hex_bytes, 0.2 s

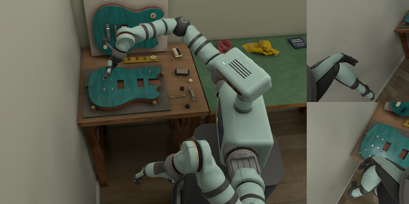R -198 930 921, -36 45 -82, -22 81 54, 24, tips 13 14 90, 13 65 92, 5 37 62. L 19 809 382, 0 100 0, 100 0 -6, 81, tips 13 10 103, 18 -89 104, 3 -90 105. Base. Camera 1223, 1 76 65, 100 -2 0

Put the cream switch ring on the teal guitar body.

868AE865E8C8BC0D44B29800800800800800800800800800800800800800800800000800800800800800800800800800800800800
